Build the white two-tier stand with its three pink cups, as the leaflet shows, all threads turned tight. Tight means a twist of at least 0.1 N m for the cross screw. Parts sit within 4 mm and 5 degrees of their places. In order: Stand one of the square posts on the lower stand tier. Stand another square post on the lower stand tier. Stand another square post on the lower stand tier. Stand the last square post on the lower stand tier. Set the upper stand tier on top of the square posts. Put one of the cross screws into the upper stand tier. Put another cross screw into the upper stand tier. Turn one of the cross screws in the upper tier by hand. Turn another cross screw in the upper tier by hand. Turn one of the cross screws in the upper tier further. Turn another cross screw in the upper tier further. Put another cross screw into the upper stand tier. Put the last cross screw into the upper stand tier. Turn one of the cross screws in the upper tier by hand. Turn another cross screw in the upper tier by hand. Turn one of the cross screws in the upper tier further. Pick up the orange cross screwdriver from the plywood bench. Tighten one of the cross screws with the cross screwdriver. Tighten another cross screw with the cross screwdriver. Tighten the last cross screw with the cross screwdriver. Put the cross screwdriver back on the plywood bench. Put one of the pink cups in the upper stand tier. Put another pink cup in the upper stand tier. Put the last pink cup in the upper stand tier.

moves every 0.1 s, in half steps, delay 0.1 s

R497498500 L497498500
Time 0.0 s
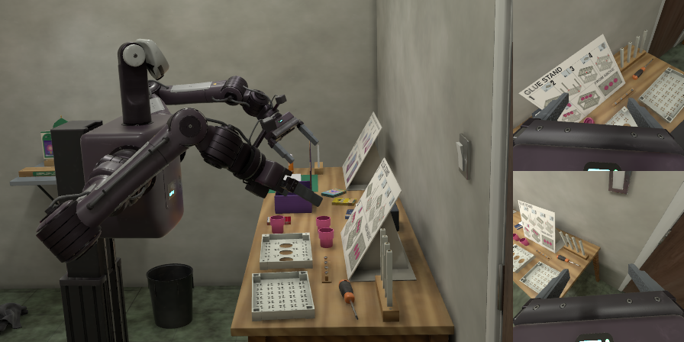C513 R519592598571559538550496413110e409591554 L531607770565567464433529432110e409563807

R497496500 L497496500
R497488500e500488500 L497488500e503490500
R497478500e500478500 L499478501e503478500
R497468500e500468500 L499468501e501468501
R497458500e501460499 L497460500e501464501
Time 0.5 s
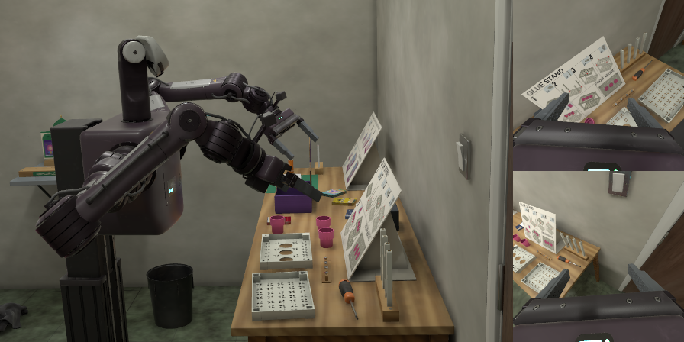C513 R519590598571559538550496413110e409588554 L531604770565567464433529432110e409561807

R497452500e503454500 L497452500e501462501
R499454501e501456499 L497454500e503462500
R499462501e500462500 L497462500e504466502
R497464500e500462500 L497464500e503464503
R497458500e500458500 L497456500e503458500
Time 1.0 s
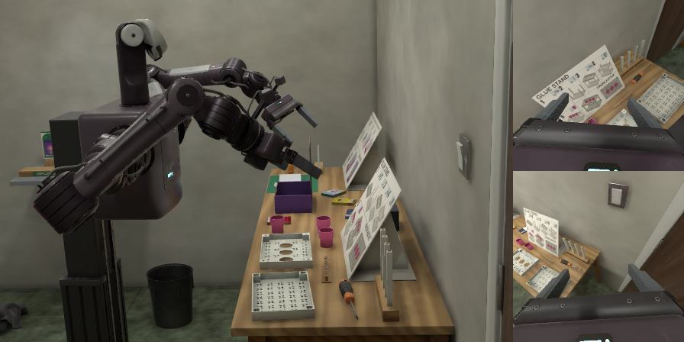C513 R519578598571559538550496413110e409577554 L531593770565567464433529432110e409551807

R497458500e500458500 L497458500e503458500
R497458500e500458500 L499460501e503460500
R497464500e500462500 L497464500e504464502
R497462500e500462500 L497462500e503462503
R497458500e500458500 L497458500e503458500
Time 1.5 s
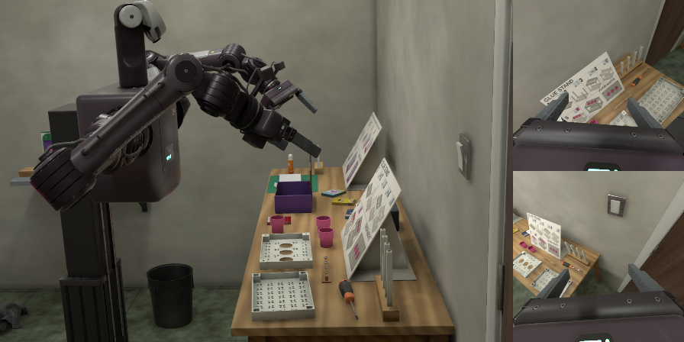C513 R519567598571559538550496413110e409567554 L531581770565567464433529432110e409540807

R497458500e500456500 L499456501e503458500
R497460500e500460500 L497460500e503462500
R499462501e500462500 L497464500e501464501
R499462501e500462500 L497462500e501464501
R497464500e500462500 L499462501e503464503
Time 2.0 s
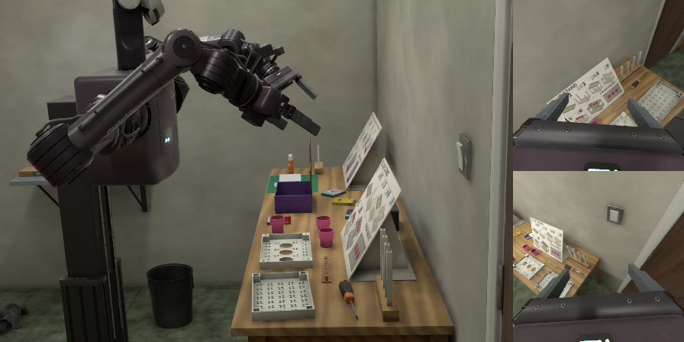C513 R519557598571559538550496413110e409556554 L531571770565567464433529432110e409529807

R497462500e500462500 L497462500e504460502
R496458501e500458500 L497458500e503458500
R496458501e500458500 L497460500e503460500
R497462500e500460500 L497462500e503462500
R497462500e500462500 L497462500e501464501
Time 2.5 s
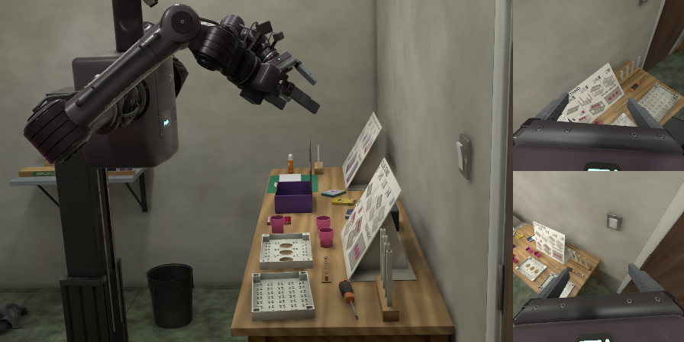C513 R519545598571559538550496413110e409545554 L531559770565567464433529432110e410518807

R497470500e500468500 L497468500e503464503
R497480500e499476501 L497480500e503470503
R497488500 L497490500e501484501
hold
hold
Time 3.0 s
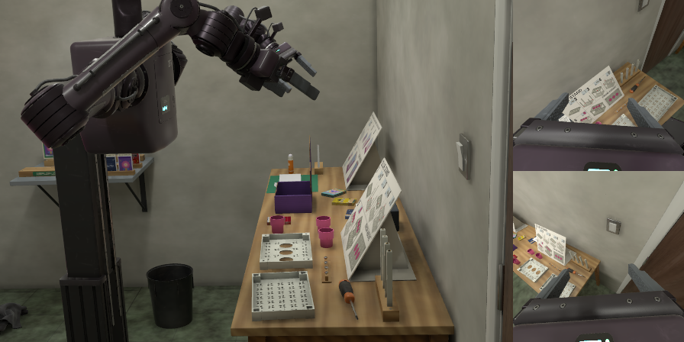C513 R519540598571559538550496413110e409538554 L531554769565567464433529432110e410510807

hold
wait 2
R499500501
R500502500
R501506499501502501500
R503508497501504501500
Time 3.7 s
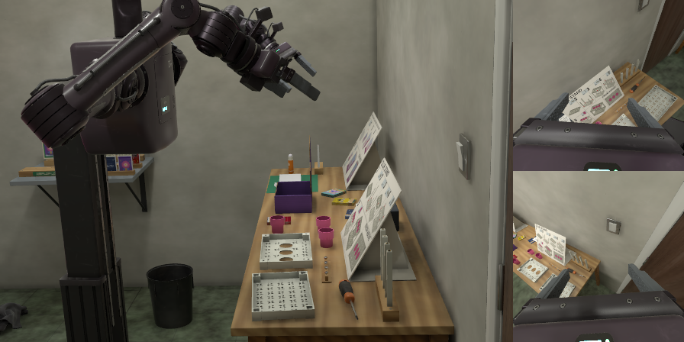C513 R519540598571559538550496413110e409538554 L531554769565567464433529432110e409510807

R506510497503506500500
R507514496504506502500
R510518496503506503500e508504500
R510520496503506503500e510504499
R513522496506508503500e506508500
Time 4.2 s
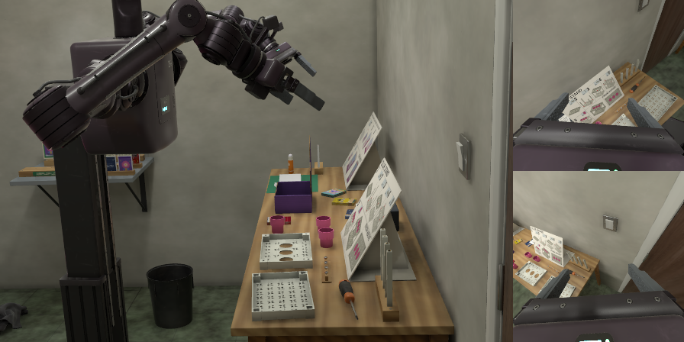C513 R522544597572560536545500411110e410539554 L531554769565567464433529432110e409510807

R513528496504510504500e506508500
R513528496504510504500e506506500
R514530498504510504500e506504500
R516536499504510504500e513506499
R516538499505510506500e513506499
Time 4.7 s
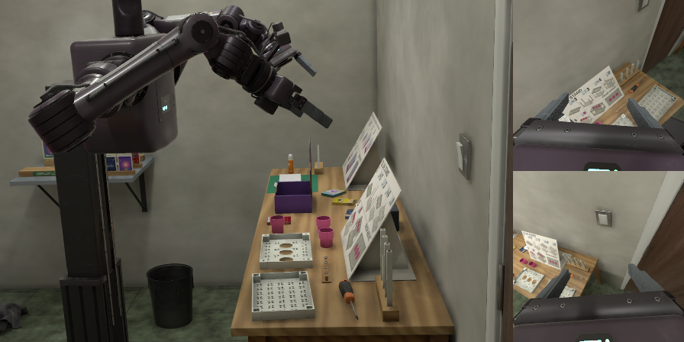C513 R527553596572561532537505407110e412541554 L531554769565567464433529432110e409510807

R516538499505512506500e510502499
R516540499504512504500e511504500 L499498501
R515544502504512504500e511506500
R514544503504512507500e513504499
R511546503503512506500e517502501
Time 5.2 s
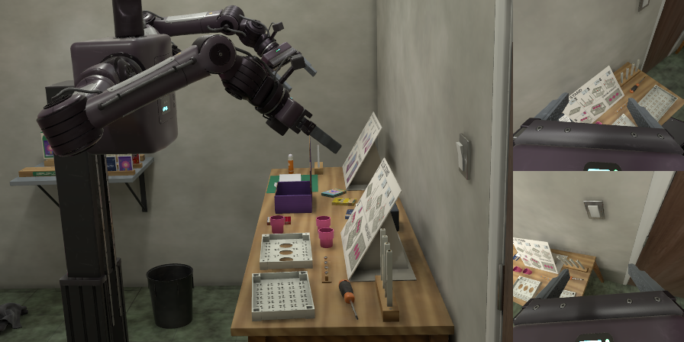C513 R532563596572564528527511404110e415542554 L531554770565567464433529431110e409510807

R511546503503512506500e517506501
R508548503501512507500e520506501
R508548503500512506500e517504501
R508548503500512506500e516500499
R504548502500512506500e517498501
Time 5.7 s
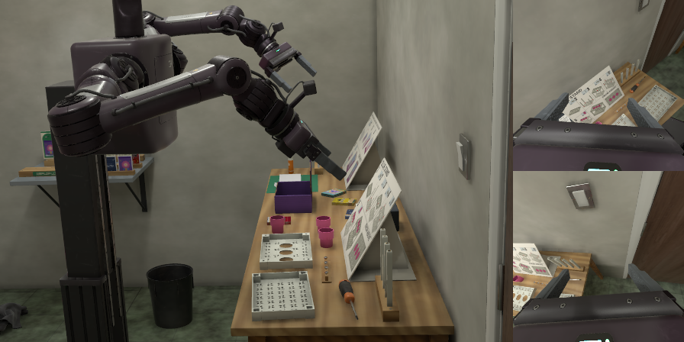C513 R536578597570568520514514402110e419543554 L531554770565567464433529432110e409510807

R503546500498514507500e518500499
R500546500498512507500e521502502
R499544496497512506500e518498502
R497544494496512504500e514496501
R496538493496512504500e514498501
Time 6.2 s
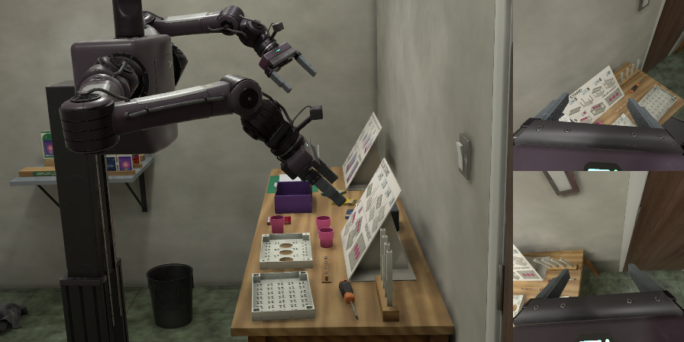C513 R537591596568573510501513401110e424542554 L531554770565567464433529432110e409510807

R495538491496512504500e514498501
R495536488494510503500e514490501
R493532487493510504500e514494501
R492528485493510504500e514494501
R489530485496510504500e511492500
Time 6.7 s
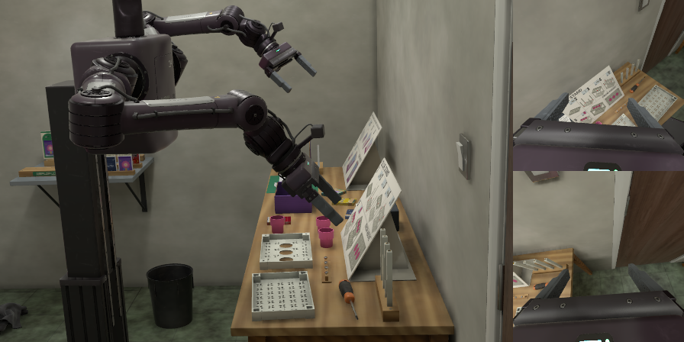C513 R537601593566575499490507401110e427540554 L531553770565567464433529432110e409510807

R491522484496508501500e507494502
R491520487494508503500e511494500
R491516487496508501500e508492500
R492514488496506501500e507494499
R492512488496504501500e506496500
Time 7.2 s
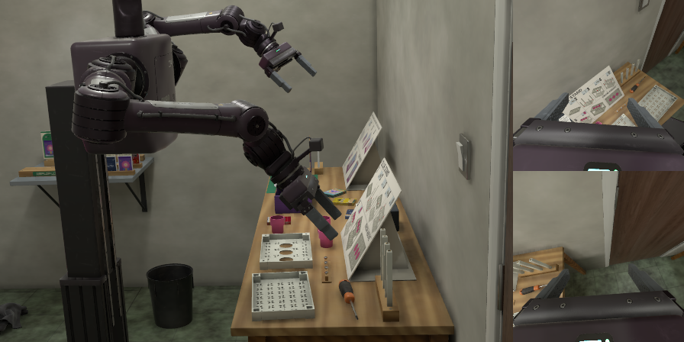C513 R535607590564576490482503402110e429538554 L531554770565567464433529432110e409510807

R493510490497504500500e504498502
R495506491497504500500e504498499
R495502494
R496500498
hold
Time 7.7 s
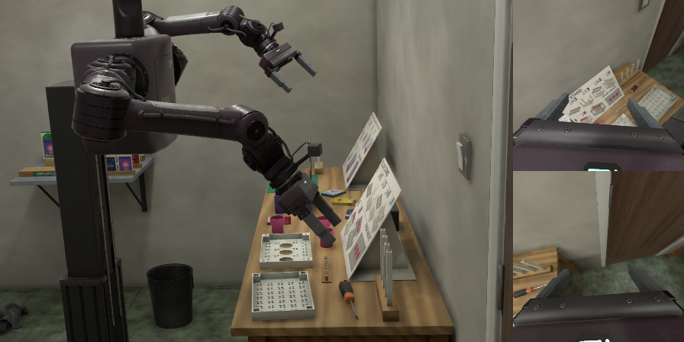C513 R534609588563576487479500402110e429537554 L531554770565567464433529432110e409510807

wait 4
R496498498
hold
R497498500
hold
hold
R504504513500500500497
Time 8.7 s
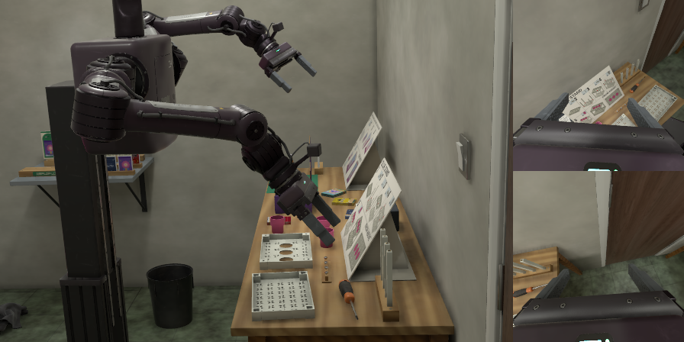C513 R534609588563576487480500402110e429537554 L531554770565567464433529432110e409510807

R513512529500498500487
R525524551
R535532571500498503477
R542536584500496503500
R544538587500494500469
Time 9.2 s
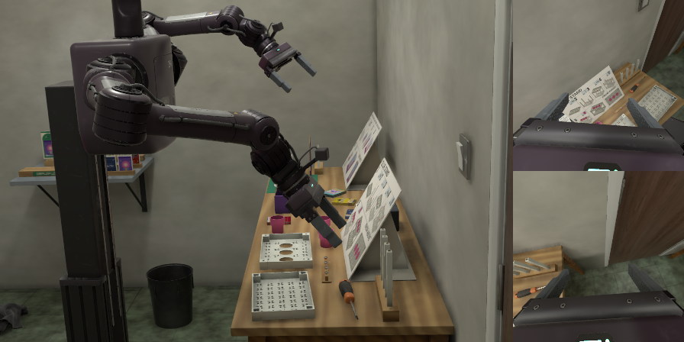C513 R539614598562577488481500402108e441540557 L531554770565567465433529432110e409510807

R543540588500496500500e587522545
R541540587500496500488
R541538587500496500500
R541540587501496501490
R543538585501494501500
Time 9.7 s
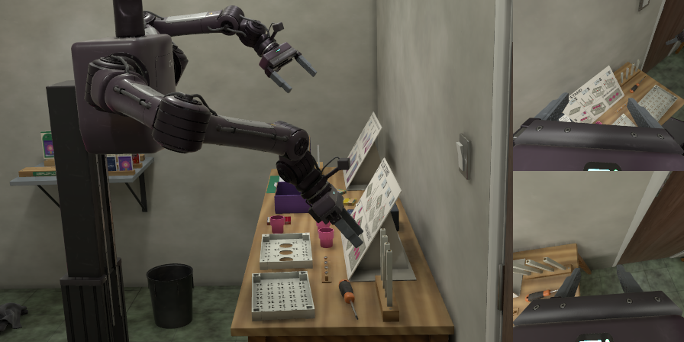C513 R552626622562578490485500401067e464548571 L531554770565567464433529432110e409510807

R543538585500494500490
R541538587500496500500
R541538587500496500490
R542536584500496500500
R536534575501496501497
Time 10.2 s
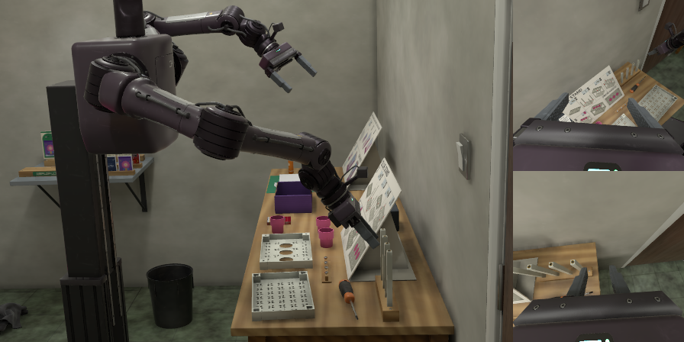C513 R565637647561579493489500401037e479556592 L531554770565567464433529431110e409510807

R527524554
R516516532501498499500
R505506512
R500500500500498500500
hold
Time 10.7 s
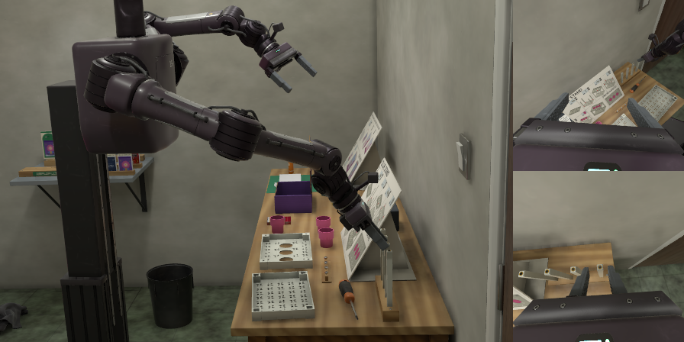C513 R572644661561579495492500400034e484560606 L531554770565567464433529431110e409510807

hold
hold
hold
R500504497
R504514496
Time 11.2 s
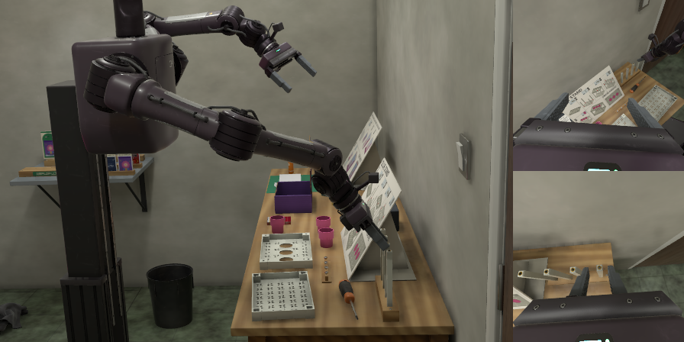C513 R572644660561579495492500400034e484560607 L531554770565567464433529431110e409510807

R507524496501500499500
R509528498
R509530498
R509526498
R506520497
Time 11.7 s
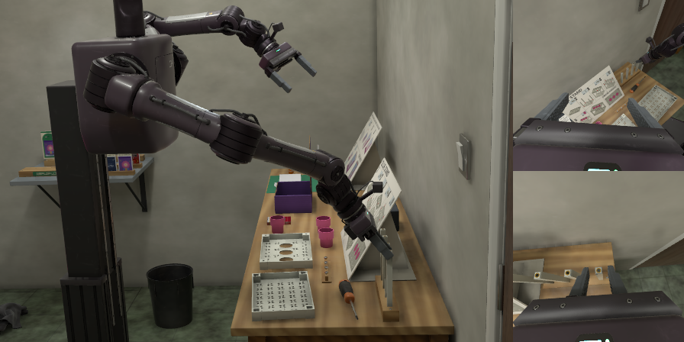C513 R574650660561579495492500400034e484563611 L531554770565567464433529432110e409510807

R503516497
R499508499
R497502497
hold
R497498497499500499466
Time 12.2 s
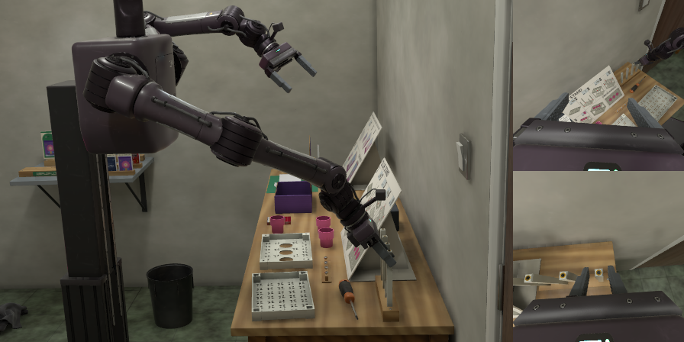C513 R576655660561579495492500400034e484565613 L531554770565567464433529432110e409510807

hold
hold
hold
hold
hold
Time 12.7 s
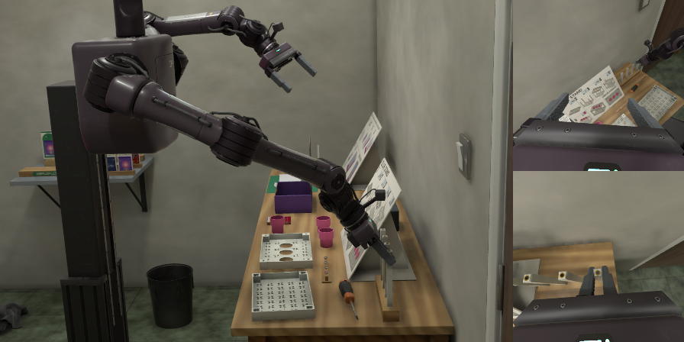C513 R576655660562579495492500400012e484565613 L531554770565567464433529431110e409510807

R497496500
R497484500
R497470500
R496454498
R490446498
R473458500e501478475
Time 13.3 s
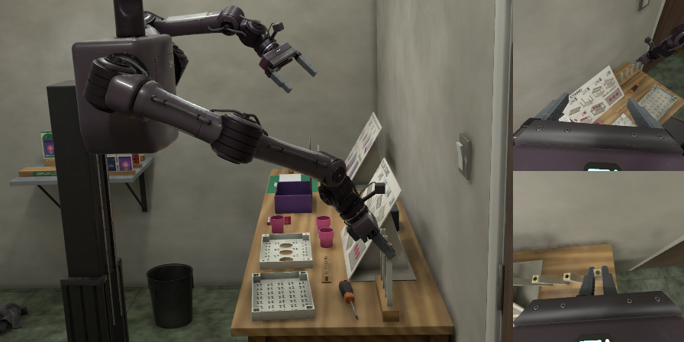C513 R576649660562578495492500400012e485562611 L531554770565567464433529432110e409510807

R453478502501498501500
R430492504500496500500
R411498506500496500500
R399502508500496500500
R399504508500496500500
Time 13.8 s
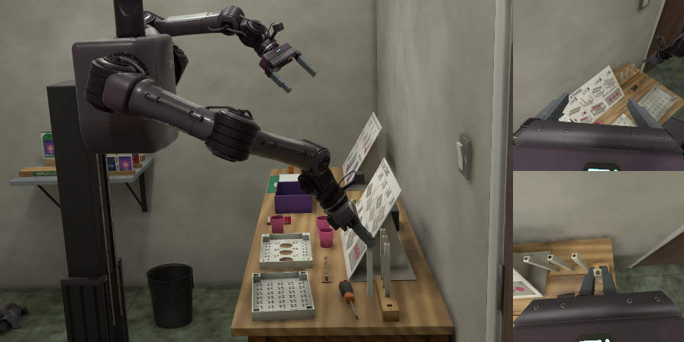C513 R561643661562579497494500400012e482559600 L531554770565567464433529432110e409510807

R402508508500496500500
R403510510500496500500
R408510509500496500500
R416508506500496500500
R438508503
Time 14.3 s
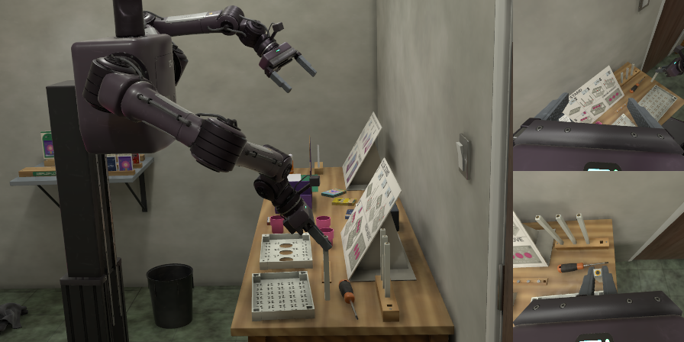C513 R535645664562578499498500400012e476562591 L531554770565567464433529432110e409510807

R462504503500498500500
R482502501
hold
hold
hold
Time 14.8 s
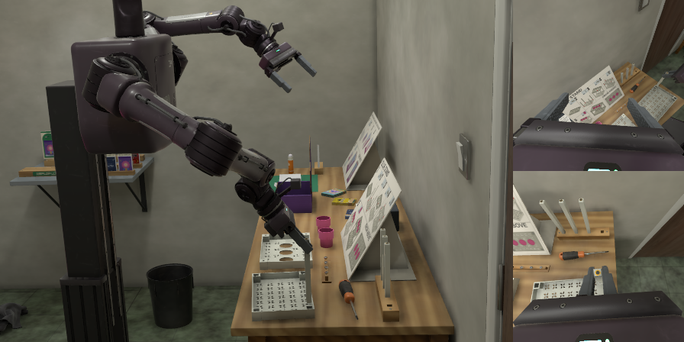C513 R526646665562578500500500400012e474563589 L531554770565567464433529432110e409510807

hold
hold
R496498496
hold
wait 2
R500506497
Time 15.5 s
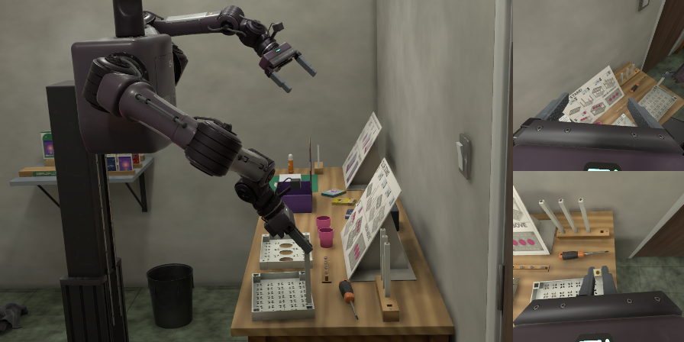C513 R526646665562578500500500400012e474563589 L531554770565567464433529432110e409510807

R500516497
R500518497
R499518499
R499518499501498501500
R496520498
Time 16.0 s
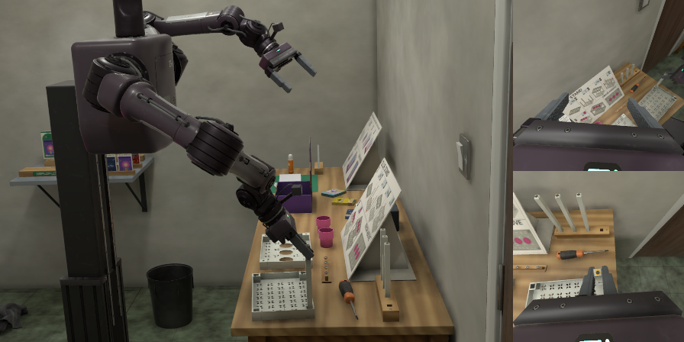C513 R526651664562579500500500400012e475563590 L531554770565567464433529432110e409510807

R497520497500500500500
R497520497
R497510500
hold
hold
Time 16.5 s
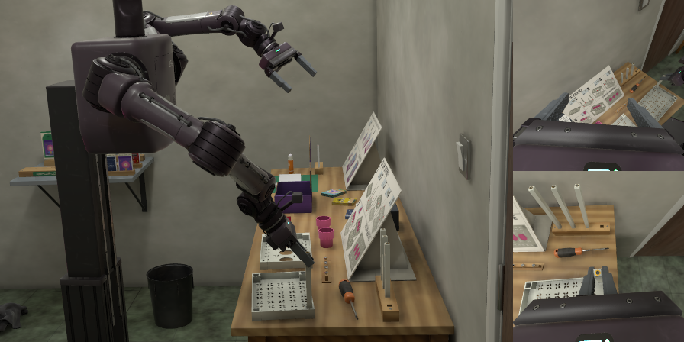C513 R526655664562579500500500400012e476564591 L531554770565567464433529432110e409510807

hold
R497502497500500500521 L500506489500498500500
L507518475499496501493
L516536458498492504500
L522550442497488506486
L527560432495486507500
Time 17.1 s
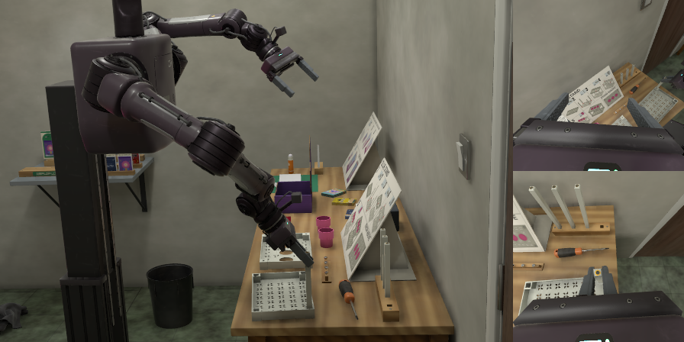C513 R526655664562578500500500400016e476564592 L533558765565568466435527429110e414511809

R499498499 L527562429495486507480
L527562429497486506500
R496496498 L527562429497486506494
R494486500 L527564429494486505500
R493474498 L527564429494486505494
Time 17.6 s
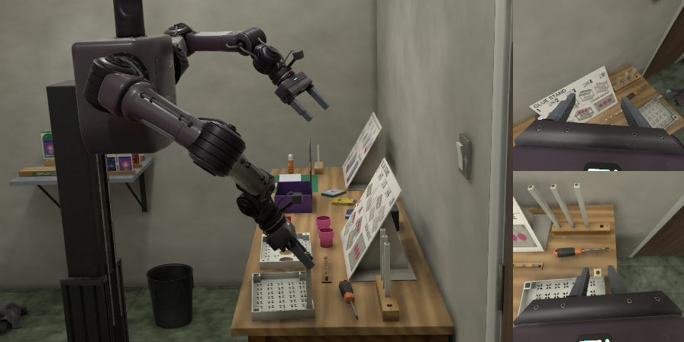C513 R526655664562579500500500400033e476564591 L541574748565570471442521421084e439523814

R483456496 L526562428497484506500
R478440493e488494478 L527562426497484506494
R481440477e484488468 L527564426497486506500
R486448458e478478458 L527562426497486506494e580576443
R490452439500498503500 L527562426496484504500
